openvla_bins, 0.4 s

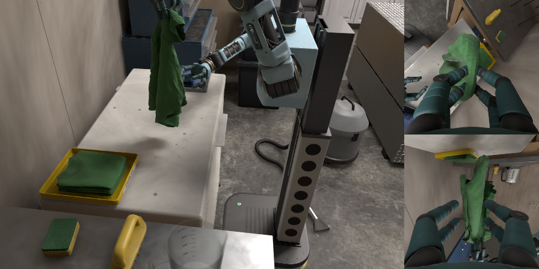R -57 -216 1291, -51 50 -71, 86 30 -41, 43, tips 18 -30 131, 19 30 131, -19 30 131, -19 -30 131. L -112 -359 978, -16 97 16, -72 -1 -69, 0, tips 19 9 132, 19 -7 132, -19 -11 131, -19 3 131. Base. Camera 764, 1 -81 -59

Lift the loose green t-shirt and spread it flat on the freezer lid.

101 129 121 130 111 116 99 128 128 128 128 128 128 128 128 128 128 128 128 128 128 128 128 128 128 0 128 128 128 128 128 128 128 128 128 128 128 128 128 128 128
